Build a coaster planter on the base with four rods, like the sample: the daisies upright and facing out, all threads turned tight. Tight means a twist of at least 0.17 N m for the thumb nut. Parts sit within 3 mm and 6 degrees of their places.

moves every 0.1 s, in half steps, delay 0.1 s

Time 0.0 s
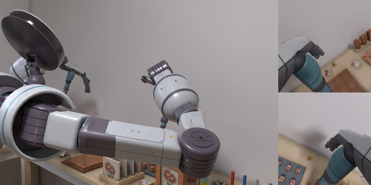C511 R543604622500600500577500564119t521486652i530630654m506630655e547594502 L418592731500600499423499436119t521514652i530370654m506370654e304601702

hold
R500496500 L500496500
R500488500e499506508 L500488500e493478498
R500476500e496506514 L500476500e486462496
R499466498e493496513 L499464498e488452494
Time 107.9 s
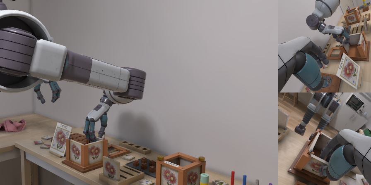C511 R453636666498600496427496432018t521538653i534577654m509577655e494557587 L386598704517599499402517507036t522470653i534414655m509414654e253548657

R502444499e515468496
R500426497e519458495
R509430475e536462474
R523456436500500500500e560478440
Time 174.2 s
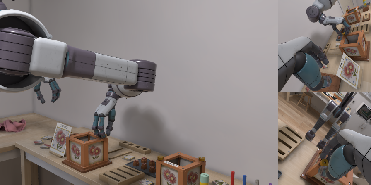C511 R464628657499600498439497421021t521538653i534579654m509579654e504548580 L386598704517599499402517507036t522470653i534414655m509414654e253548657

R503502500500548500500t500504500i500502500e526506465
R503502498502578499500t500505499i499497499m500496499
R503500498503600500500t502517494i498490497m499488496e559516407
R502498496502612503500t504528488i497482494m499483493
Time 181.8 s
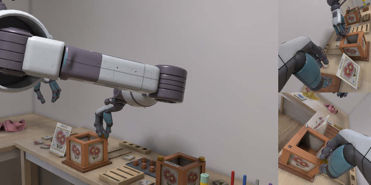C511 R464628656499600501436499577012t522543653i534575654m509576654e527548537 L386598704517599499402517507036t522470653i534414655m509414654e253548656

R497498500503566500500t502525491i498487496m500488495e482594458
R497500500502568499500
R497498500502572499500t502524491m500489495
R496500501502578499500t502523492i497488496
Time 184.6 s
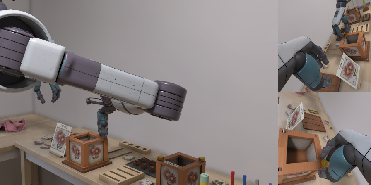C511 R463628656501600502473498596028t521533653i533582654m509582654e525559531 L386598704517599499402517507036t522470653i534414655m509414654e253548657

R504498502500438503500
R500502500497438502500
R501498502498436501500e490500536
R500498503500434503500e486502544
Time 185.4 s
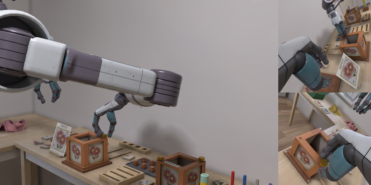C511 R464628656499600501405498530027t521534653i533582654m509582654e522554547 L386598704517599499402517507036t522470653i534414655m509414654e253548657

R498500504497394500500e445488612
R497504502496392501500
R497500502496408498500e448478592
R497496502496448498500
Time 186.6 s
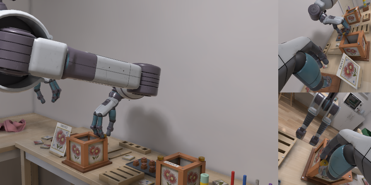C511 R464628657498600498423497436019t521538654i534577655m509579655e507551575 L386598704517599499402517507036t522470653i534414655m509414654e253548657

R502500499500548500500t501507498i500498499m500497499
R503500498503574500500t502519494i499493497m499491496e543512428
R502500496503594500500t504529489i498488495m499485494
R502498496501604502500t504531487i497486494m499485493e554506394
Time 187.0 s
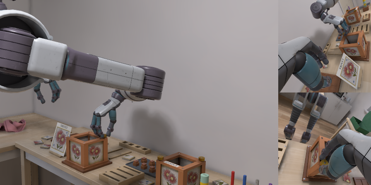C511 R464628657499600498407498464014t521541653i534574654m509577654e512553566 L386598704517599498402517507036t522470653i534414655m509414654e253548656

R499498496502604503500t504531487i497484494m499484493
R498498497504594502500e543490405
R498498497504584502500e537470427
R499498498504576502500t504529488e532454447
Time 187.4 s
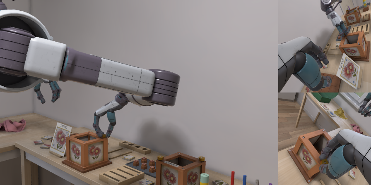C511 R464628656499600500407499536011t521544652i534574654m508576654e522553546 L386598704517599499402517507036t522470653i534414655m509414654e253548656

R499498498503568500500t504528489i497485495
R499498498501560502500t504527489m500486494
R497498500501556502500e506506469
R496498498503560500500t503525490i497486495m500487494e496560460
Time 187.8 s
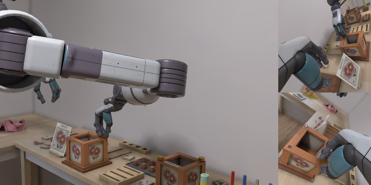C511 R464628656499600501436499577011t522543652i534574654m508576654e528544538 L386598704517599499402517507036t522470653i534414655m509414654e253548656

R497498500503564500500t503525491m500488495e487594457
R497500500502566499500t503524491i497488496
R497500500502572499500
R497498500502578499500t503523492m500488495
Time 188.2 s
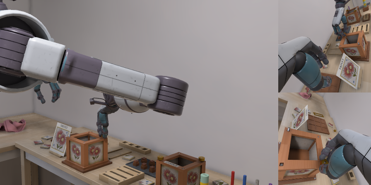C511 R463628655499600501477498597011t521543652i534574654m508576654e526558531 L386598704517599499402517507036t522470653i534414655m509414654e253548656

R498498501500584497500t502522492
R497500502500594497500e456570547
R497500502500602497500t502522492m500489495
R497498502499602498500t502521492e439558584
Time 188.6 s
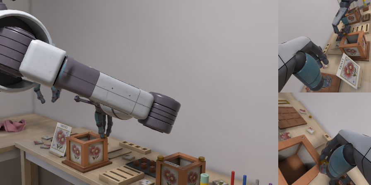C511 R463628656500600502538498593012t521543653i534574654m508576654e519573535 L386598704517599499402517507036t522470653i534414655m509414654e253548657

R498498501498592497500e446534586
R498498501499556496500
hold
Rt503524492
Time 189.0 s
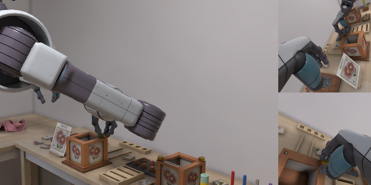C511 R462628656501600502584498554012t521542653i533573654m508576654e508582548 L386598704517599498402517507036t522470653i534414655m509414654e253548657

hold
R502498499497500500500t502517495i498492497m500492497
Rt501505499i500497499m500497499
R503498500499498498500t500499500i500501500m500501500
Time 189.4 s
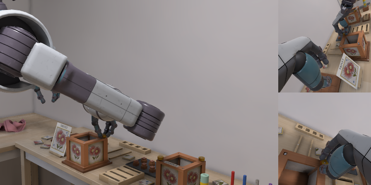C511 R462628656502600502585498553012t521542653i534574654m508576654e508582549 L386598704517599499402517507036t522470653i534414655m509414654e253548656

R503498500499496498500
R502498499500494500500t500500499i500501500m500501500
R502500499500486500500t500500499i500501500m500501500
R502500499500468500500t500498499i500503500m500504500e526476475
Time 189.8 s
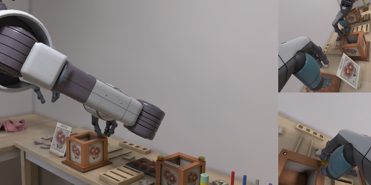C511 R463628656502600501583497555017t521539653i534575655m508577654e508582549 L386598704517599499402517507036t522470653i534414655m509414654e253548657

R502498499500432500500t500495500i499507500m500506500
R502498496502402499500t500495500i500506500e564436419
R503498495503392500500m501502500
R503498495504394502500i500501500m501499500e552424431
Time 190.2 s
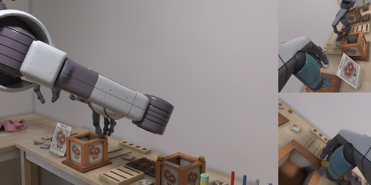C511 R463628656503600502551497586026t521535653i533581655m508583654e517573539 L386598704517599498402517507036t522470653i534414655m509414654e253548657

R503498498504408505500t501500501
R503498500502426506500m500499500
R501500502501434504500
R501500502500436503500e518424516
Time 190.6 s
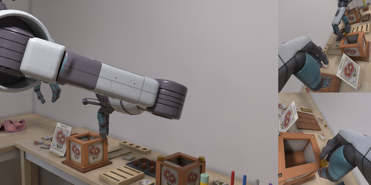C511 R463628656501600504486496599028t521534653i533582655m509582654e526558530 L386598704517599499402517507036t522470653i534414655m509414654e253548656

R503498500500442503500e512420529
R504496502500446503500
R504498502500448503500
R502500503498446501500e490530520
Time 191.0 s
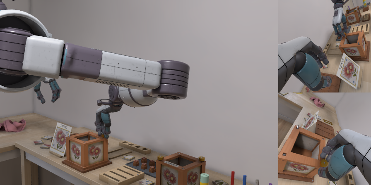C511 R464627656498600504446496584027t522534654i533582655m509582654e528544535 L386598704517599499402517507036t522470653i534414655m509414654e253548657

R500500503498438501500e478578520
R500500503498430501500e465596530
R501500502498424501500
R502500503498412501500
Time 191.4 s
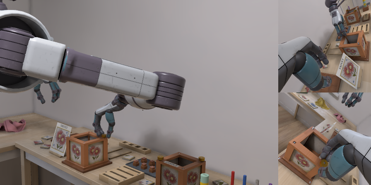C511 R464628656496600503415495552027t522534654i533582655m509582654e524557539 L386598704517599499402517507036t522470653i534414655m509414654e253548657

R498500504497398500500
R497502505497388500500e444488626
R497502505498384497500e439466629
R498500504498416497500e454462597
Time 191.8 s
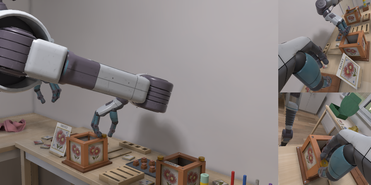C511 R464628656494600500402494482027t522534654i533582655m509582654e515560559 L386598704517599499402517507036t522470653i534414655m509414654e253548657

R498498501496462498500
hold
hold
hold
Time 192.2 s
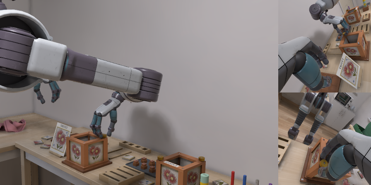C511 R464628657495600497415494447027t522534654i533582655m509582654e509555571 L386598704517599498402517507036t522470653i534414655m509414654e253548657

hold
hold
R498502504
hold
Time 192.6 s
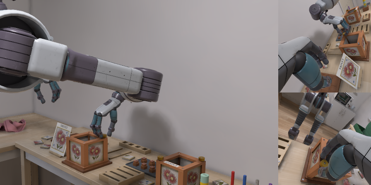C511 R464628657495600497415494447027t522534654i533582655m509582654e508555571 L386598704517599499402517507036t522470653i534414655m509414654e253548657

hold
hold
hold
R502500499t500503500i500498500m500498500
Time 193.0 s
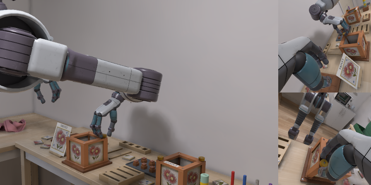C511 R464628657495600497415494447027t522534654i533582655m509582654e508555572 L386598704517599499402517507036t522470653i534414655m509414654e253548657

R504498499t500506500i500494500m500495500
Ri500495500
R500500500502504499500t500506500i500495500m500495500
R500502500502522499500t500505500i500495500m500500499
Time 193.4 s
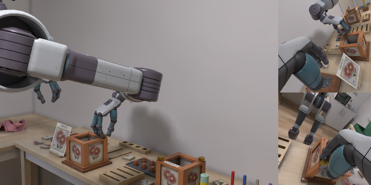C511 R464628657495600497415494447018t522539654i533578655m509579655e508555571 L386598704517599499402517507036t522470653i534414655m509414654e253548656

R502500499500548500500t500509497i499496499m500495498e527508453
R502500496500576500500t502521492i498490496m499490495
R502500496501598502500t504530487i497486494m499485493e554512394
R501500494502604503500t503527489m499486494
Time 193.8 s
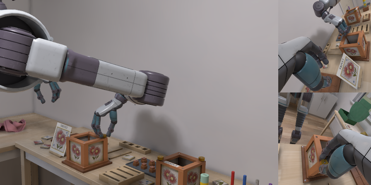C511 R464628657496600498401496487013t522543653i533576654m509577654e514557562 L386598704517599498402517507036t522470653i534414655m509414654e253548656

R499498496504602502500t504530487i498484494m499485494e547498392
R498498497504590502500i498483494e539476413
R496498498504574502500t503530487e533460438
R497500500501566502500
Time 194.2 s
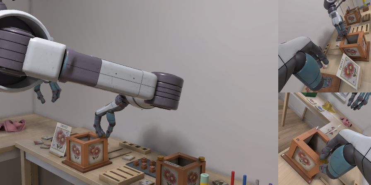C511 R464628656496600502416496553011t522544652i535575654m508577654e523555542 L386598704517599499402517507036t522470653i534414655m509414654e253548656

R497500500501564502500
R496498498503560500500t503528488i496486495e506514459
R496500498503560500500t503527489m500487495e491570453
R497500500501564502500t502526489i497487495e481594459
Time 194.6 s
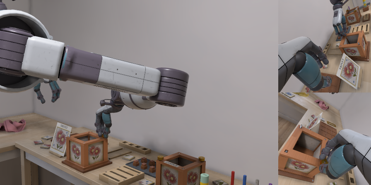C511 R464628655498600504448496585011t522544652i534575654m508576654e527551533 L386598704517599498402517507036t522470653i534414655m509414654e253548656

R497500500500566500500
R497500502502566499500t502526490m500487494
R497500502502566499500t503525490
R497500502502568499500
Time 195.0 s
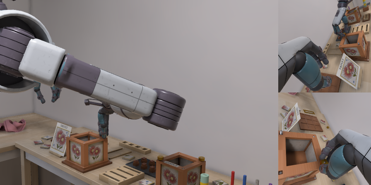C511 R463628655499600504487495599012t522543652i534575654m509576654e523567527 L386598704517599499402517507036t522470653i534414655m509414654e253548656

R497500502500568497500
R498500504499566498500
R500500503499554498500e469538535
R501500502500530497500t507527490
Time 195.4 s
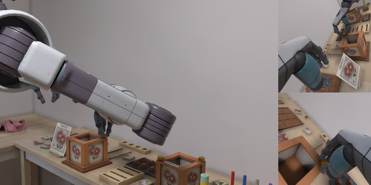C511 R462628656501600505539495592012t518543652i534573653m509577654e516580531 L386598704517599499402517507036t522470653i534414655m509414654e253548656

hold
hold
R504500502t507522492i498491497m499488495
R504500502499498498500t503509498i499497499m500495499
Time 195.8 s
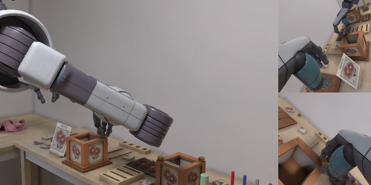C511 R462628656502600505546495588012t518543652i534573653m509577654e514583534 L386598704517599499402517507036t522470653i534414655m509414654e253548657

R504500502t500499500i500501500m500501500
R504500502500496500500
R504500502500488500500i500501500
R503500500498474501500t500501500i500501500m500501500
